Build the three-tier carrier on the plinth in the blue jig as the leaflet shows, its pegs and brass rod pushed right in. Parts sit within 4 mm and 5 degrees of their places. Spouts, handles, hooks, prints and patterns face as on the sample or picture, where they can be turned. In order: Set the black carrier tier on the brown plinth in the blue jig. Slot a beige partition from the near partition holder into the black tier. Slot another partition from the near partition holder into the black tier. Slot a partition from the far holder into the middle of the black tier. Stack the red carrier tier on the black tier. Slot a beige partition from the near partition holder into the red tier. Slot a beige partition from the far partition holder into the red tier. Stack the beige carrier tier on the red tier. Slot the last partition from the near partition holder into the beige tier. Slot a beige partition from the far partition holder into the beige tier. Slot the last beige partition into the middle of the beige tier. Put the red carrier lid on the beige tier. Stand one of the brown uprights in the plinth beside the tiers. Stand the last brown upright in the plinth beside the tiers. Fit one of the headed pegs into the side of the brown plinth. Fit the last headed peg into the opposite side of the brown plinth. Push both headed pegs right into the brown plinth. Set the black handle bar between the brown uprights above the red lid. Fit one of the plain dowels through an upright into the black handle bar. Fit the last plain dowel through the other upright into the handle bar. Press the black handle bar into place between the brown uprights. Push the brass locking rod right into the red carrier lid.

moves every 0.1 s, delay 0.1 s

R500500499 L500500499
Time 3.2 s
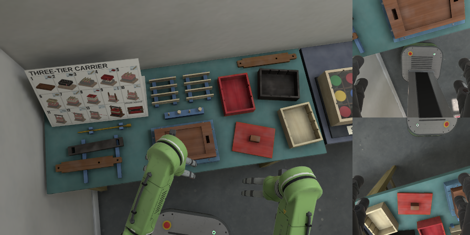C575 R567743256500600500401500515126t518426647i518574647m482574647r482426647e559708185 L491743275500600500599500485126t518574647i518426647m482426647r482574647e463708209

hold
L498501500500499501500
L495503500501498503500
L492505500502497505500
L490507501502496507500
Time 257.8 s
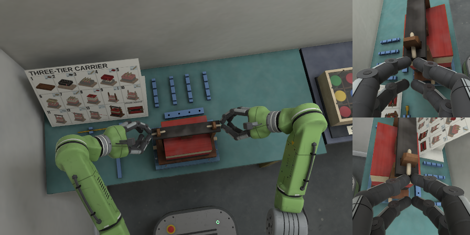C575 R537736308429569516488465593000t518491645i518507647m482507647r482493647e573729230 L471736299564569535513534407002t518509645i518491647m482490646r482508646e464715211

Rt500502501 L502500501t501502501m500502500r500499500
Rt501502500i500498499m500498499r500503499 Lt500501501i500502500m500503500r500498500
Rt501500500i500495498m500495498r500505498 Lt500500501i500502500m500504500r500498500
Rt501504498i500489495m500489495r500511495 L502500500i500502500m500504500r500498500
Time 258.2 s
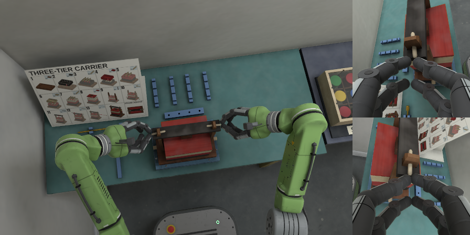C575 R537736308429569516488465593000t518494646i518507647m482507647r482493647e573729230 L471736300564569534513534407001t518509645i518492647m482491647r482507647e464715212

Rt501508496i500483492m500484492r500516492 Lt501500502r500498500
Rt501509496i500483492m500483492r500517492 Lt501499501i500502499
Rt500503498i500492496m500491496r500509496 Lt501498501m500502499
Rt500500499i500496498m500495498r500505498 Lt501497500m500503499r500498499
Lt501500500i500505498m500505498r500495498
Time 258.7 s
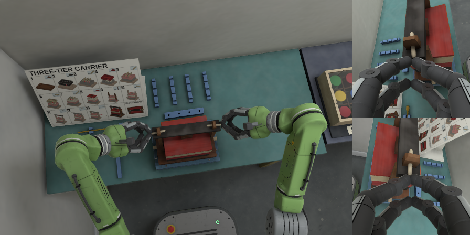C575 R537736308429569516488465593000t518494646i518505647m482506647r482495647e573729230 L471736300564569534513534407000t518507646i518493647m482493647r482507647e464715212

R499499500i500496498m500495498r500505498 L502500500t500492496i500517492m500516492r500484492
Rt501508497i500486493m500485492r500515492 Lt500485491i500528484m500527484r500473484
R499500500t501516491i500475484m500474483r500526483 L501499501t500480488i500533478m500533478r500467478
R499500501t501518489i500472481m500471480r500529480 Lt501485491i500525484m500526484r500474484
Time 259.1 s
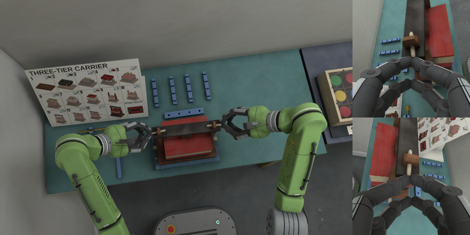C575 R537736308429569516488465593000t518492645i518504646m482506647r482494647e573729231 L471736300564569534513534407000t518506645i518495647m482495646r482505646e464715212

Rt501511494i500482489m500481488r500519488 Lt501493496i500515492m500516492r500484492
Rt500503498i500492496m500491495r500509495 Lt500500499i500505497m500505497r500495497
Rt500498501i500500499m500499499r500501499 Lt500502500i500502498m500503498r500497498
Rt500498500i500500499 Lm500503498r500497498
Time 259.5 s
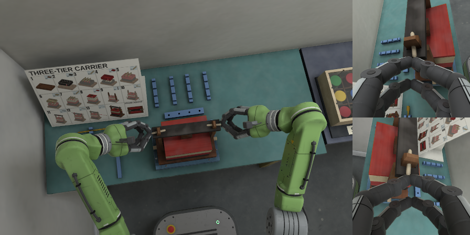C575 R537736309429569516488465593000t518493644i518504645m482505645r482495645e573729231 L471736300564569534513534407000t518507645i518495646m482494646r482505646e464715212

R500499498
Rt501504498i500492496m500491495r500508495 Lt501496498i500509496m500510495r500490495
Rt501512494i500480489m500480488r500520488 L501499498t501487493i500521488m500522487r500479487
R500498498t501519489i500472481m500471480r500529480 L501498498t500481489i500529480m500530479r500470479
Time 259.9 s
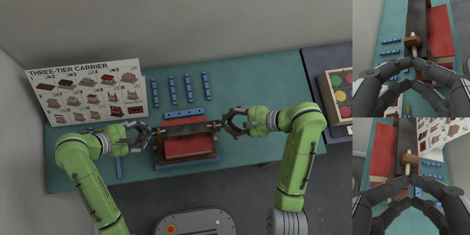C575 R537736309429569516488465593000t518492644i518504645m482506645r482494645e573729231 L471736300564569534513534407000t518508644i518496645m482494646r482506646e464715212

R500497497t500515491i500477485m500477484r500523484 L501497497t500488493i500520488m500521487r500479487
R501497497t500508496i500487493m500486492r500514492 Lt500496497i500510494m500511494r500490494
R500497497t500500499i500497498m500496498r500504498 L501498497t500503501i500499501m500500499r500500499
Rt500497501i500502501m500502501r500498501 L502498498t500503501
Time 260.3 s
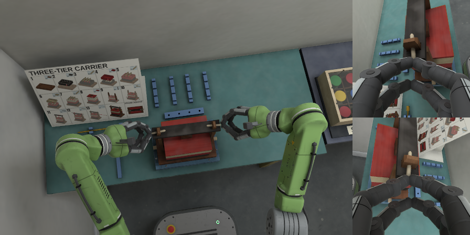C575 R537735308429569516488465593000t518492644i518503644m482505644r482495644e573728230 L471735300564569535513534407000t518508644i518497645m482494645r482506645e464715212

R499499499t500497501i500502501 Lr500499500
R499500500 L501499500t500496498i500507496m500508497r500493497
R499500501t500505498i500493497m500493497r500507497 L501499501t500486493i500520488m500519489r500481489
Rt500515493i500481489m500481489r500518489 L501499501t500480489i500528480m500528481r500472481
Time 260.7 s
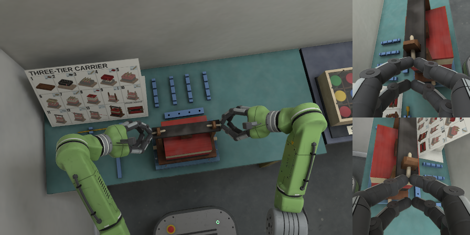C575 R536735308429569516488465593000t518489645i518505645m482507645r482493645e573728231 L472735300564569535513534407000t518509644i518497645m482494644r482506645e464714212

R500499500t500521489i500472481m500473481r500527481 Lt500488494i500518489m500518489r500481489
Rt500513494i500482489m500483489r500517489 Lt500495498i500508496m500508496r500491496
Rt500505498i500492496m500493497r500507497 L500500499t500503501i500498501m500498501r500502501
Rt500497501i500502501m500503502r500497502 Li500498501m500498501
